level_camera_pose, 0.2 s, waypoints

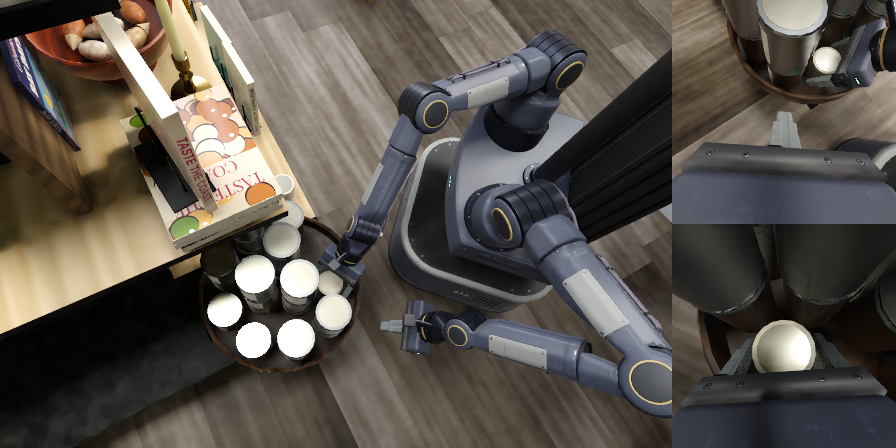R 85 1125 253, -33 81 -48, -82 0 57, 84. L 221 1018 138, -56 82 12, 20 0 98, 0. Camera 1158, 9 93 36, 100 -10 0
R521781313467581452418500557084 L555755284444582512520500598000

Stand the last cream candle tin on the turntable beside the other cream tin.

R525771317 L555755284444582512520500598001
